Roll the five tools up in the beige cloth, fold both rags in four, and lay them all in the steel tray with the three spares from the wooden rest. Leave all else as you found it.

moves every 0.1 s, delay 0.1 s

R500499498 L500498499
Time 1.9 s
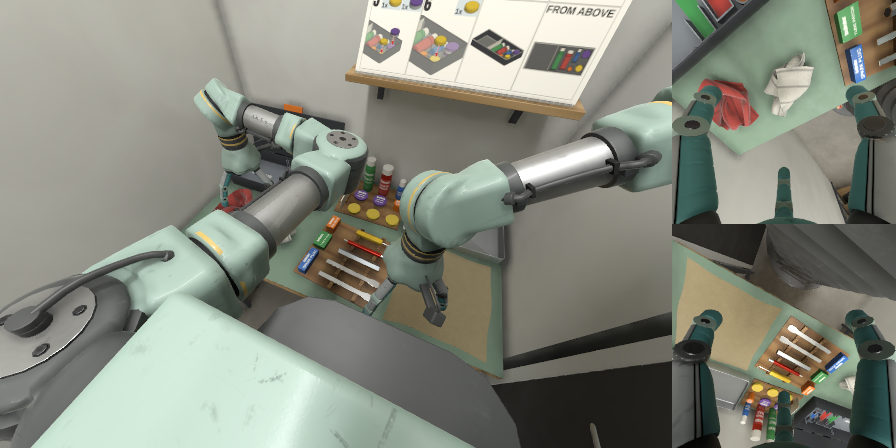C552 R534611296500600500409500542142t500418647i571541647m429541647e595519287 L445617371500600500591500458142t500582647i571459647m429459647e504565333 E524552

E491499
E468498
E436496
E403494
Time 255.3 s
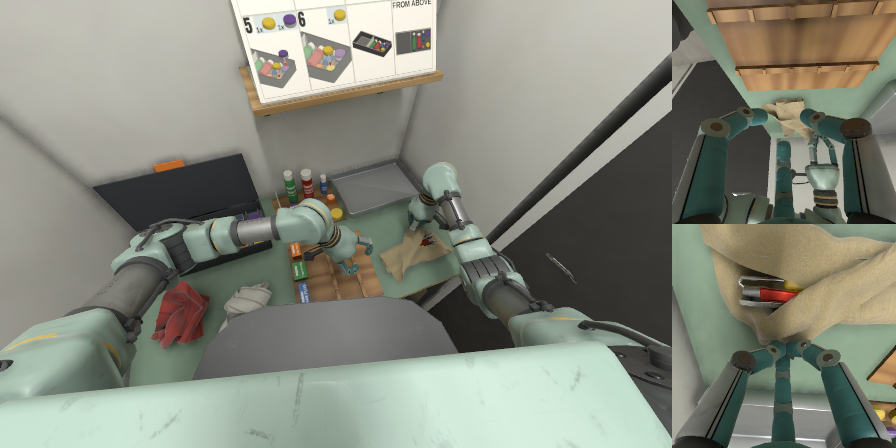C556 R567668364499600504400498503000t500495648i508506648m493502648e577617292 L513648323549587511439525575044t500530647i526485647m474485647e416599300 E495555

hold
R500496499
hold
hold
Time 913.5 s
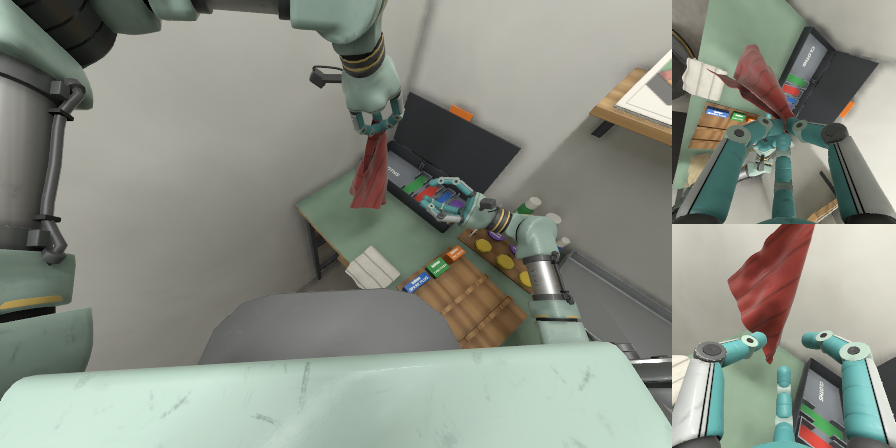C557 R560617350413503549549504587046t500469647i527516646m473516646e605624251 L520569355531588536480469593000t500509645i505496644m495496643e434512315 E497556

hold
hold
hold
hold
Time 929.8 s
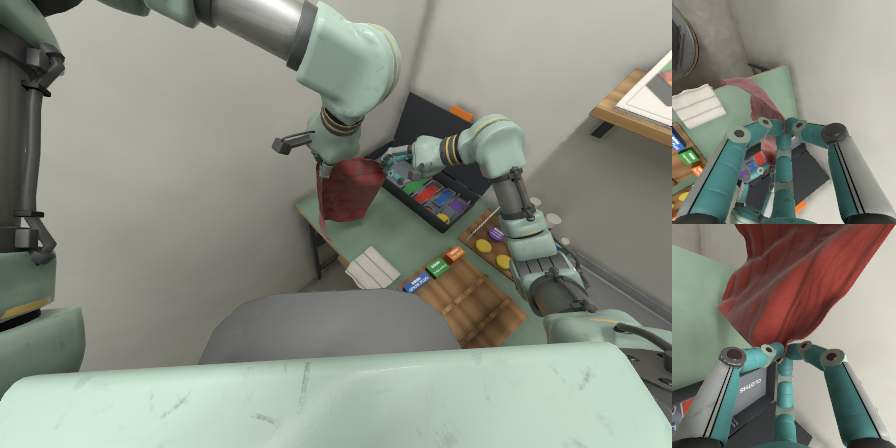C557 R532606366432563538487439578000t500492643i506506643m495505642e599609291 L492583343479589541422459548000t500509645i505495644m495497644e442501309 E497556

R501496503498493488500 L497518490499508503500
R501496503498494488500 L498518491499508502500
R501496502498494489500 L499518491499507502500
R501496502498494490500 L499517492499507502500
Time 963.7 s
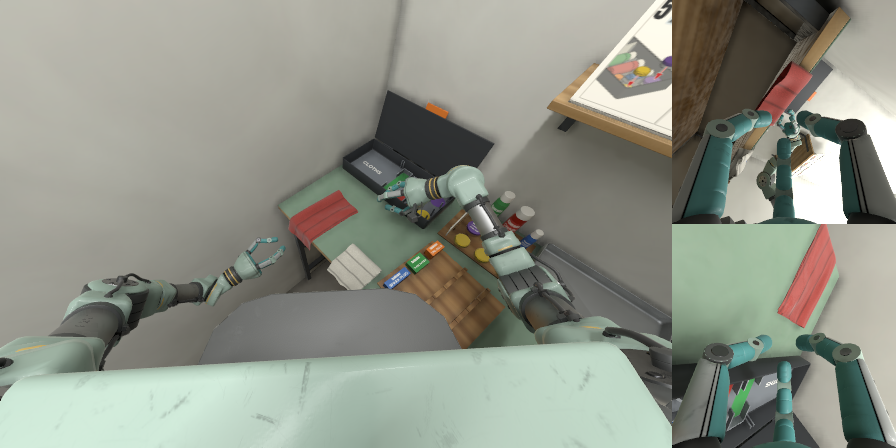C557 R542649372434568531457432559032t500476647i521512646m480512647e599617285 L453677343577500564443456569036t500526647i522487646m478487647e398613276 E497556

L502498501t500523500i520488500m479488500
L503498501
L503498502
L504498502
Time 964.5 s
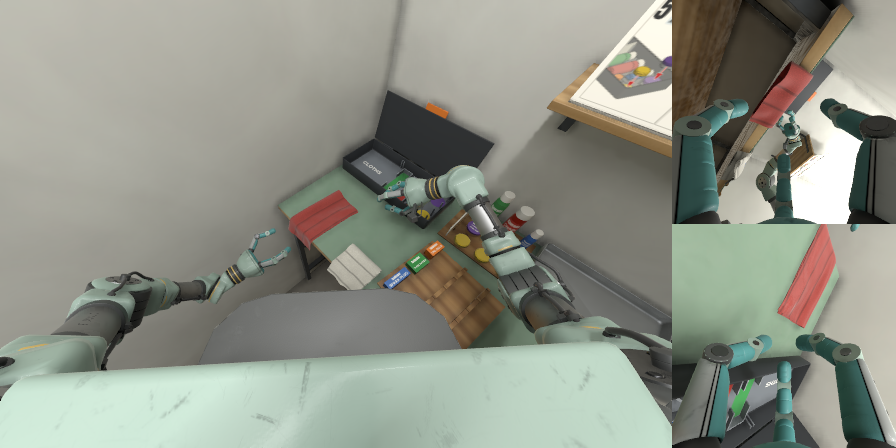C557 R542649372434568531457432559032t500476647i521512647m480512647e599617285 L455676344577500564443456569092t500554647i546473646m453473647e399613277 E497556

L506499504
L506498504
L506498504
L506498504
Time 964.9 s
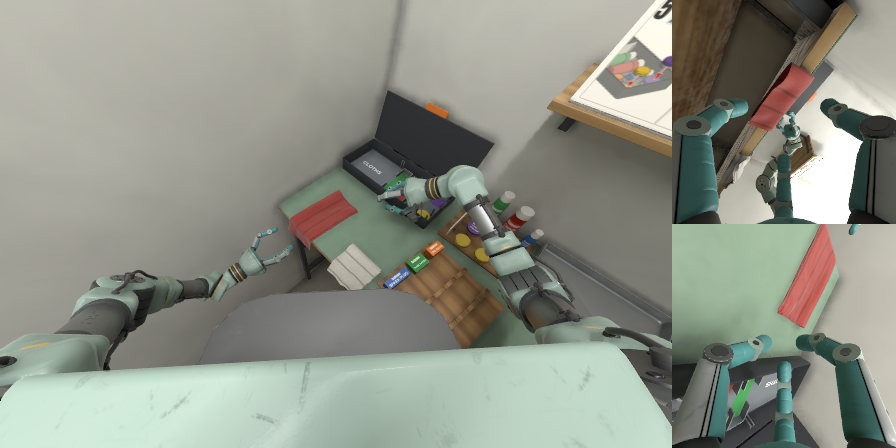C557 R542649372434568531457432559032t500476647i521512647m480512647e599617285 L457676346577500564443456569092t500554647i547473646m453473647e400613278 E497556

L507498505
L507498505
L507498505
L507498505
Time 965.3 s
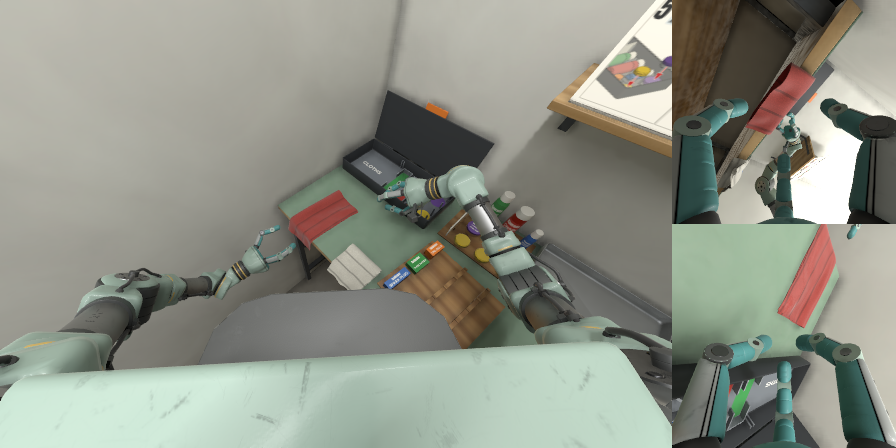C557 R542649372434568531457432559032t500476647i521512647m480512647e599617285 L459676348577500564443456569092t500554647i547473646m453473647e402614279 E497556

L507498505
L508498505
L508498506
L509498506
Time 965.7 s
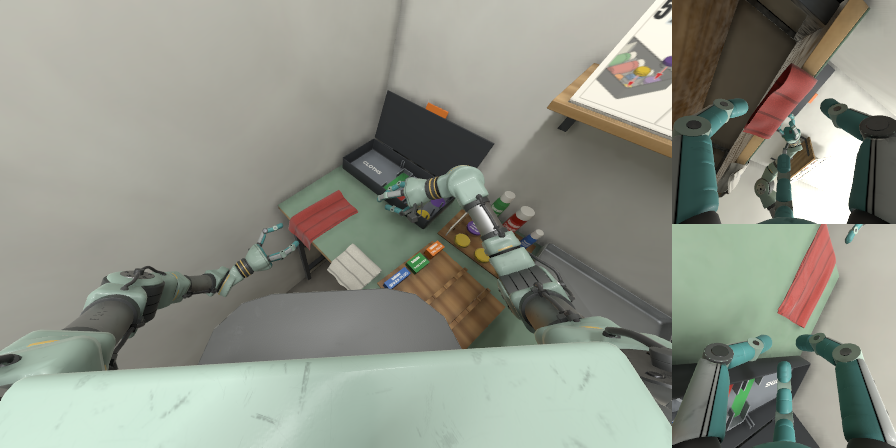C557 R542649372434568531457432559032t500476647i521512647m480512647e599617285 L461676350577500564443456569092t500554647i547473646m453473647e404614281 E497556

L510498507
L511498508
L511498509
L511498509
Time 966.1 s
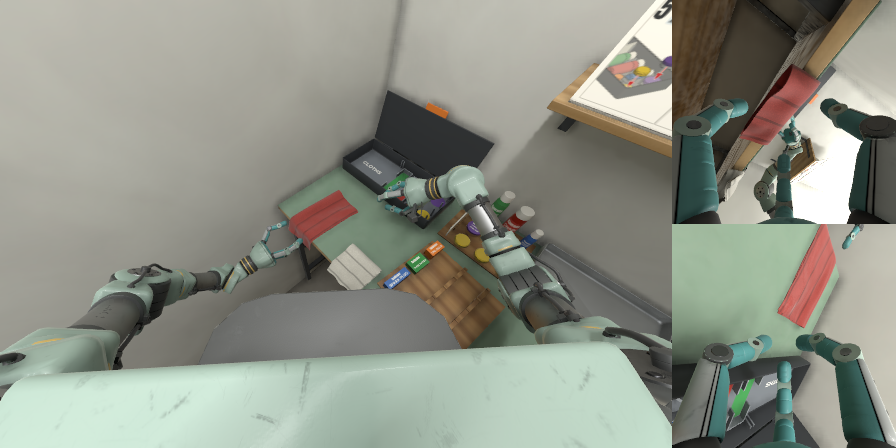C557 R542649372434568531457432559032t500476647i521512647m480512647e599617285 L464676352577500564443456569092t500554647i547473646m453473647e406615282 E497556

L513498509
L513498509
L512499509
L509499507
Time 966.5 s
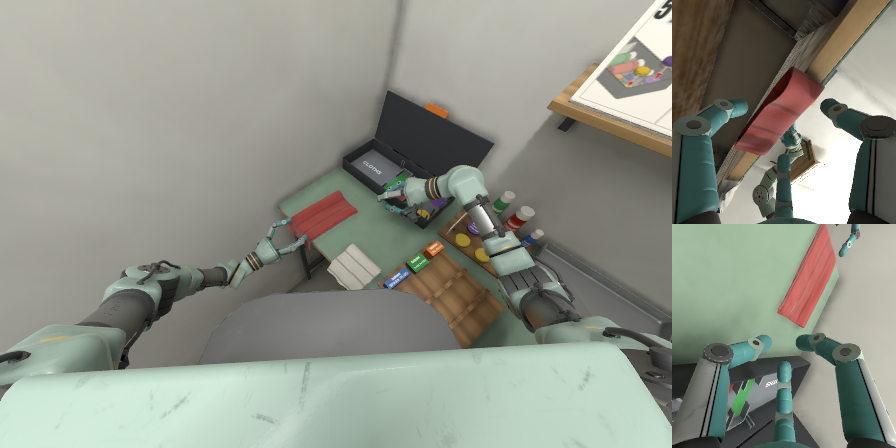C557 R542649372434568531457432559032t500476647i521512647m480512647e599617285 L468676356577500564443456569092t500554647i547473646m453473647e410615284 E497556

hold
hold
L501498499
hold
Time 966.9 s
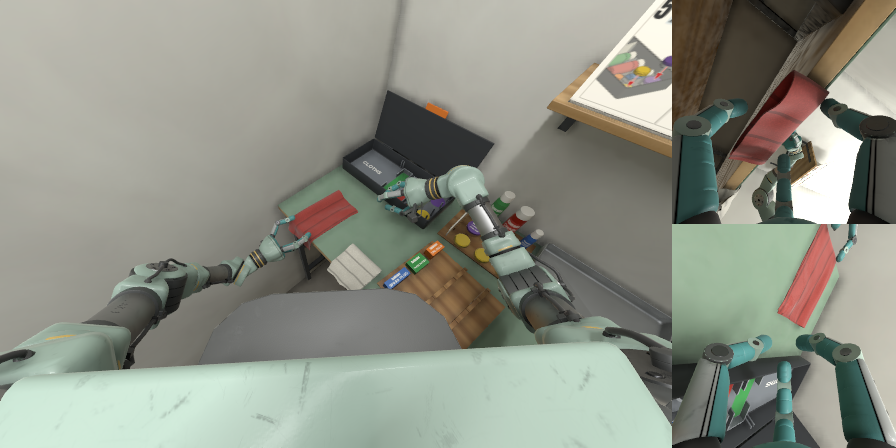C557 R542649371434568531457432559032t500476647i521512647m480512647e599617285 L470676358577500564443456569092t500554647i547473646m453473647e412616285 E497556

hold
Lt500498500i496502500m503502500
L499497498t500490499i488507499m512507499
Lt500495500i496502500m504502500
L499496498t500495500i497502500m504502500
Lt500495500i494504500m506504499
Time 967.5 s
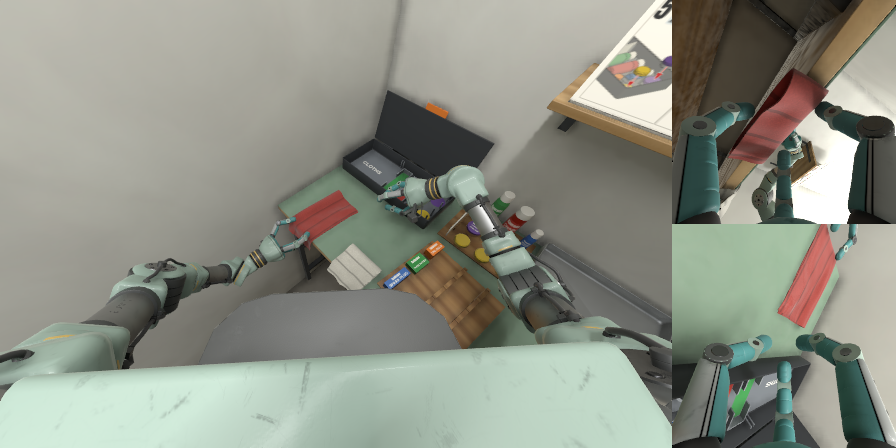C557 R542649372434568531457432559032t500476647i521512646m480512647e599617285 L470676357577500564443456569077t500548646i540477646m460477647e412616285 E497556

L499496499t500496500i498501500m503502500
Lt500494499i491505499m508505499
L499496498t500497500i499500500m501501500
Lt500496499i494503499m505503499
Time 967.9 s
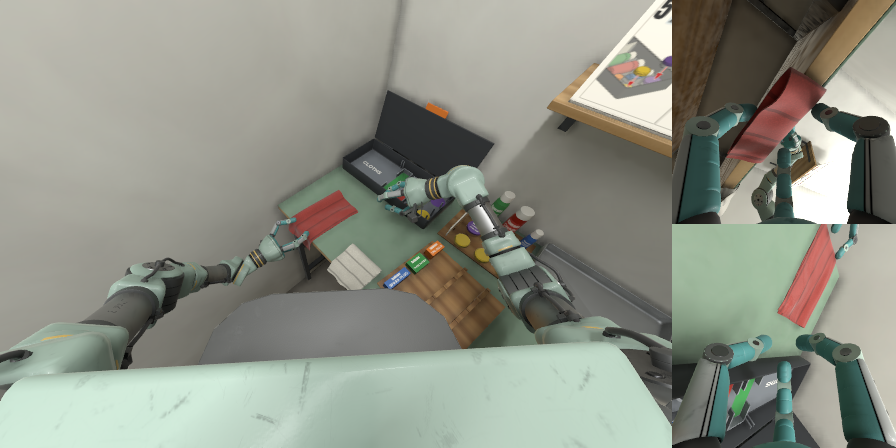C557 R542649372434568531457432559032t500476647i521512646m480512647e599617285 L470675358577500564443456569066t500542646i535480646m465480646e411615285 E497556

L499496498t500490498i488507497m512507497
L498497497t500499500i498501500m502501500
L497496497t500492499i491505498m509505498
L497497496t500500502i504498502m496498502
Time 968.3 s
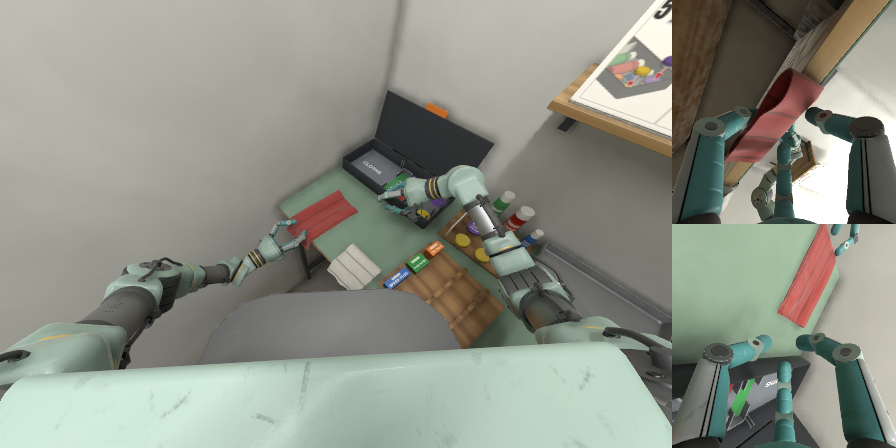C557 R542649372434568531457432559032t500476647i521512647m480512647e599617285 L469675357577500564443456569052t500537645i528484645m472484645e410615285 E497556

L497496496t500496500i496503500m505503500
L497497496t500500501i503498502m498499502
L497497496t500496499i494503499m506503499
L497497496t500487496i484509494m516509494
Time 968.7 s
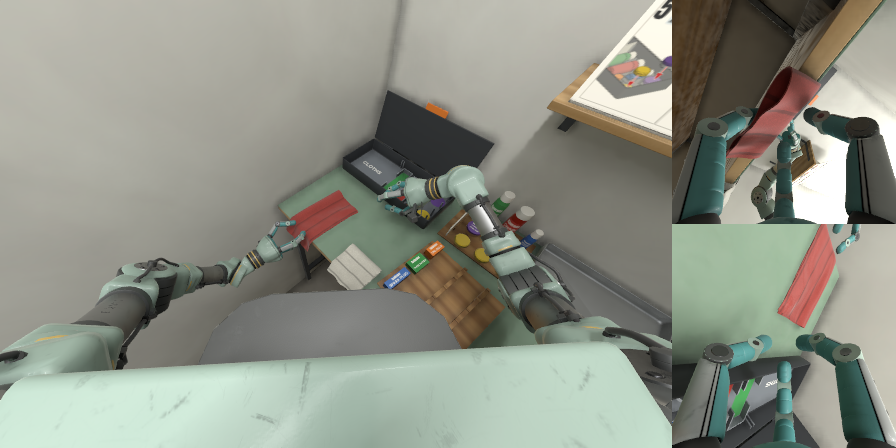C557 R542649372434568531457432559032t500476647i521512647m480512647e599617285 L469674356577500564443456569048t500534646i527484646m473485646e408614284 E497556

L497496496t500496501i498501501m502501501
L497496497t500499502i502499502m498499502
L497496497t500501501i500500501m500500501
L497497497t500499501i501499501m499499501
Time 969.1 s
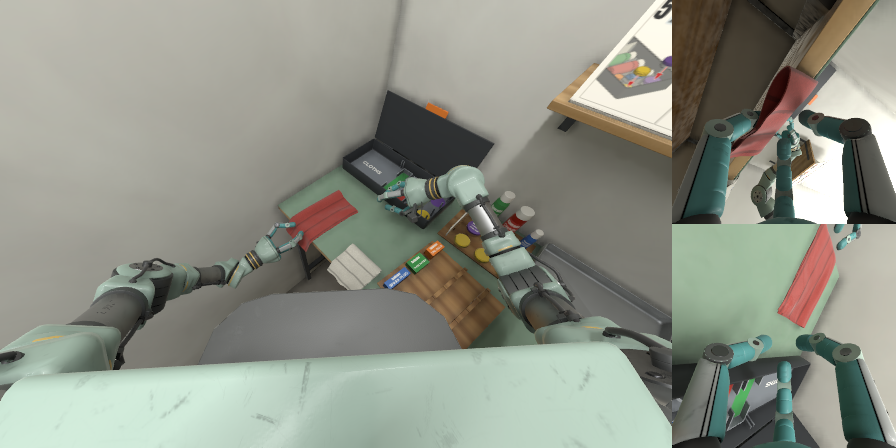C557 R542649372434568531457432559032t500476647i521512646m480512647e599617285 L468673355577500564443456569038t500528646i523487646m478487646e407613284 E497556

L497497497t500495498i494503498m506504498
L498497497t500487495i485508493m515509493
L498497497t500496501i498502501m502502501
L498497497t500500502
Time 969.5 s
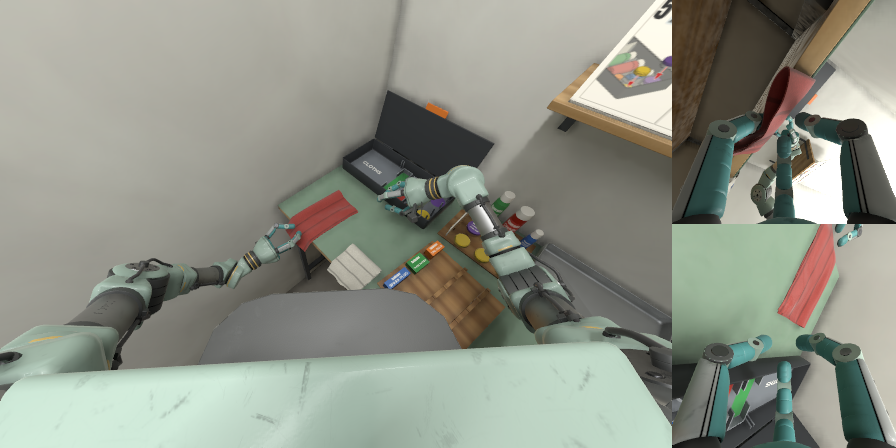C557 R542649372434568531457432559032t500476647i521512646m480512647e599617285 L467673355577500564443456569018t500520643i514492643m487493643e405613284 E497556

L497497497t500502503i504498504m496498504
L498496497m500499501
L498496497t500492497i490505496m510505496
Lt500497500i498501500m502501500
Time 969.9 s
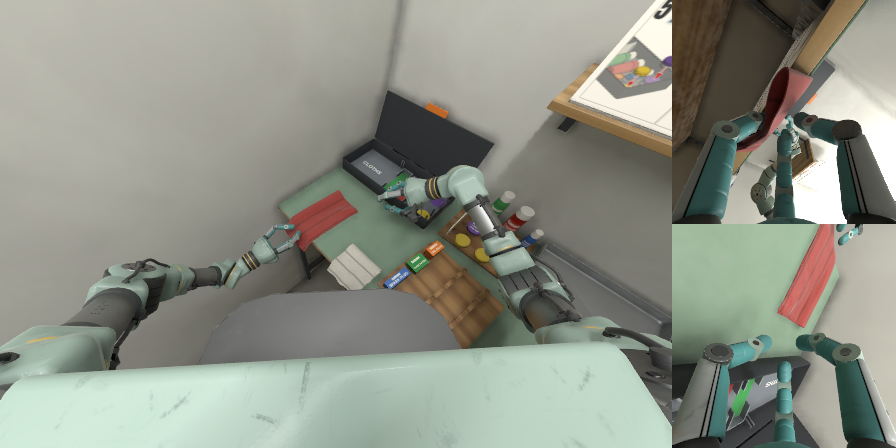C557 R542649372434568531457432559032t500476647i521512646m480512647e599617285 L466672354577500564443456569023t500521646i517490646m484491646e404612283 E497556

L498497497t500497501i497502501m503502501
Lt500499502i500500502m500500502
L498497497t500497501i498501501m502501501
L499496498t500495500i496502500m503502500
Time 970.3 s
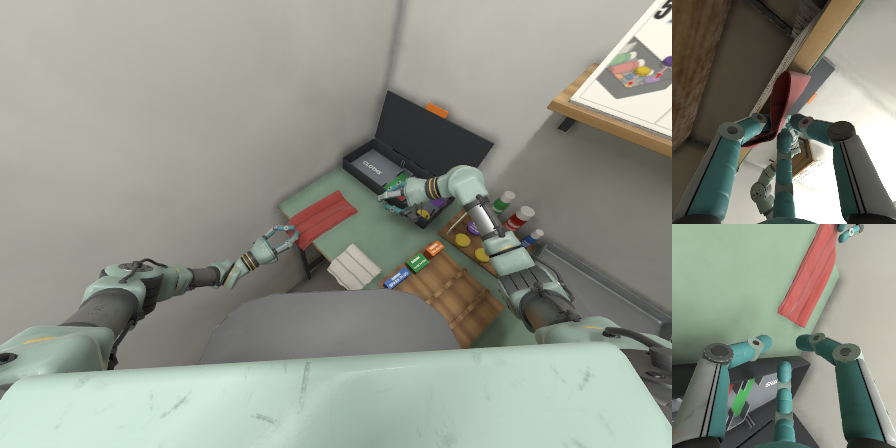C557 R542649372434568531457432559032t500476647i521512647m480512647e599617285 L465672354577500564443456569014t500516647i513493647m488493646e403612283 E497556

L498496498t500494500i496502500m504502500
L499496498t500494500i496503500m504502500
L499497497t500495500i496503500m504502500
Lt500494500i495503500m504503500
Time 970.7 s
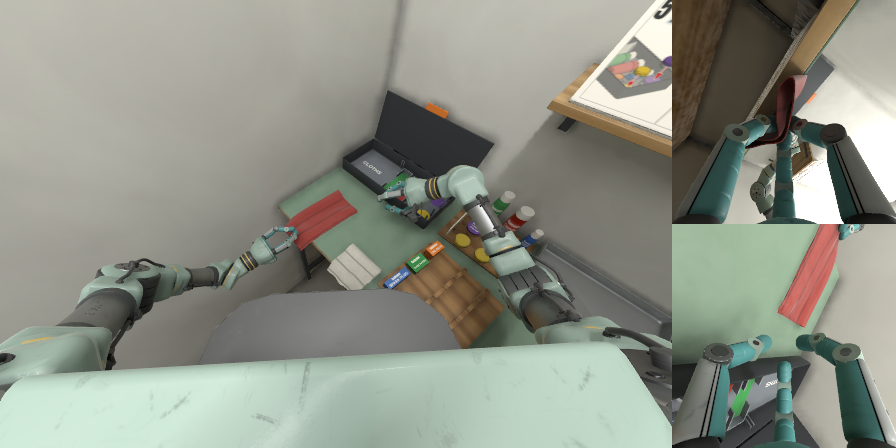C557 R542649372434568531457432559032t500476647i521512646m480512647e599617285 L465671353577500564443456569005t500510647i509495647m491495647e402611283 E497556

Lt500494499i494503499m505503499
L500498499t500493499i493504499m506503499
Lt500497498i497502498m507503498
Lt500493497i492505496m507503496
Lt500482490i478513485m521511486
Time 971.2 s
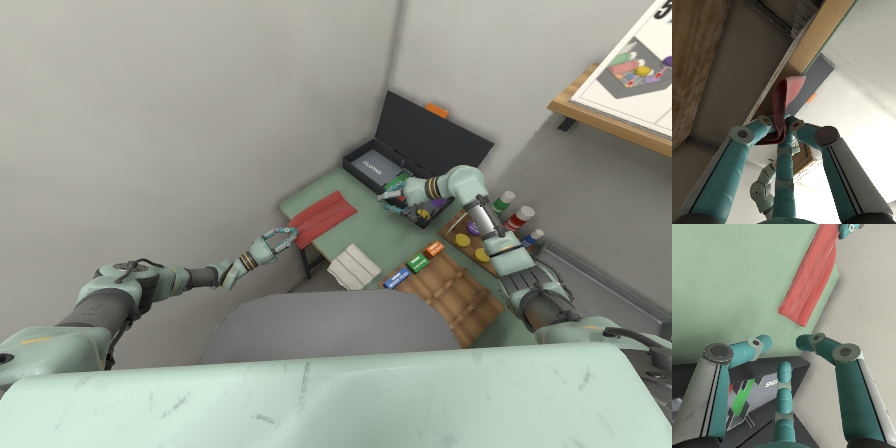C557 R542649372434568531457432559032t500476647i521512646m480512647e599617285 L465671353577500564443456569003t500508649i509494649m492496649e402611283 E497556

Lt500473483i467519473m531517474
Lt500469479i463522466m536520467
Lt500470479
Lm534516469
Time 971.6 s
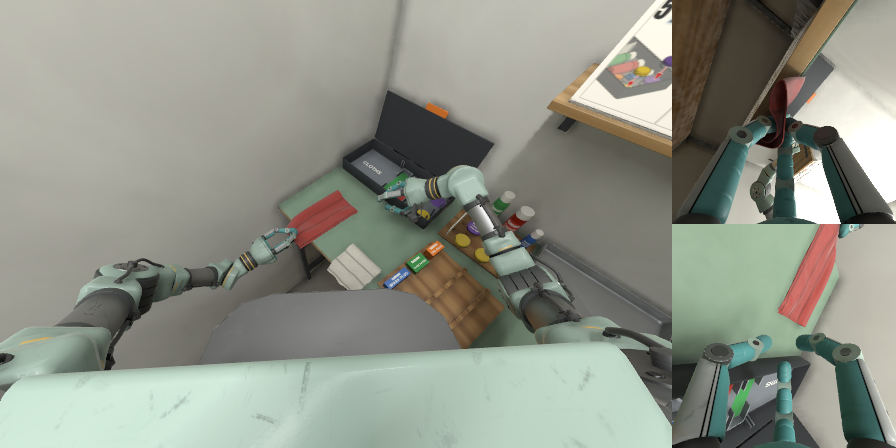C557 R542649372434568531457432559032t500476647i521512647m480512647e599617285 L465671353577500564443456569000t500505647i507492648m494500647e402611283 E497556

hold
hold
hold
hold
